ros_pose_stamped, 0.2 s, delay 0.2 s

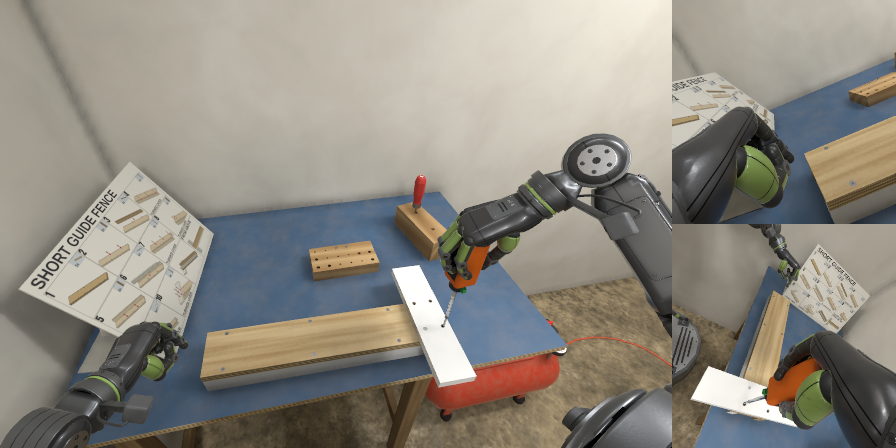R 312 -401 1064, 1 2 -100, 46 89 3, 26, tips -2 23 122, 22 55 122, 6 74 125, -11 79 121, -28 69 109. L 507 73 908, 30 -47 -83, -85 26 -46, 0, tips 21 -44 80, 17 -48 124, 6 -44 75, -10 -40 66, -22 -38 59. Base. Camera 98 -41 1449, 69 -35 -63, -45 -89 0
right_pose: {position: {x: 0.3121, y: -0.4007, z: 1.0638}, orientation: {x: 0.237, y: 0.971, z: 0.013, w: 0.004}}
right_gripper: {position: 0.0258}
right_thumb: {thumb_x: -0.0016, thumb_y: 0.0233, thumb_z: 0.1218}
right_index: {index_x: 0.0216, index_y: 0.0546, index_z: 0.1220}
right_middle: {middle_x: 0.0058, middle_y: 0.0737, middle_z: 0.1248}
right_ring: {ring_x: -0.0109, ring_y: 0.0790, ring_z: 0.1210}
right_little: {little_x: -0.0278, little_y: 0.0692, little_z: 0.1091}
left_pose: {position: {x: 0.5068, y: 0.0726, z: 0.9079}, orientation: {x: 0.534, y: -0.794, z: 0.291, w: 0.004}}
left_gripper: {position: 0.0000}
left_thumb: {thumb_x: 0.0212, thumb_y: -0.0443, thumb_z: 0.0804}
left_index: {index_x: 0.0174, index_y: -0.0476, index_z: 0.1241}
left_middle: {middle_x: 0.0061, middle_y: -0.0436, middle_z: 0.0747}
left_ring: {ring_x: -0.0098, ring_y: -0.0402, ring_z: 0.0664}
left_little: {little_x: -0.0223, little_y: -0.0385, little_z: 0.0594}
base: {forward: 0.0000, left: 0.0000, turn_left: 0.000}

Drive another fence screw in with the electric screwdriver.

right_pose: {position: {x: 0.3125, y: -0.4012, z: 1.0605}, orientation: {x: 0.237, y: 0.971, z: 0.013, w: 0.005}}
right_gripper: {position: 0.0110}
right_thumb: {thumb_x: 0.0080, thumb_y: 0.0674, thumb_z: 0.1025}
right_index: {index_x: 0.0206, index_y: 0.0566, index_z: 0.1220}
right_middle: {middle_x: 0.0056, middle_y: 0.0511, middle_z: 0.1151}
right_ring: {ring_x: -0.0108, ring_y: 0.0700, ring_z: 0.1194}
right_little: {little_x: -0.0225, little_y: 0.0666, little_z: 0.1083}
left_pose: {position: {x: 0.5067, y: 0.0727, z: 0.9080}, orientation: {x: 0.535, y: -0.794, z: 0.291, w: 0.004}}
left_thumb: {thumb_x: 0.0217, thumb_y: -0.0444, thumb_z: 0.0800}
left_index: {index_x: 0.0166, index_y: -0.0472, index_z: 0.1246}
left_middle: {middle_x: 0.0061, middle_y: -0.0430, middle_z: 0.0749}
left_ring: {ring_x: -0.0099, ring_y: -0.0403, ring_z: 0.0667}
left_little: {little_x: -0.0218, little_y: -0.0384, little_z: 0.0601}
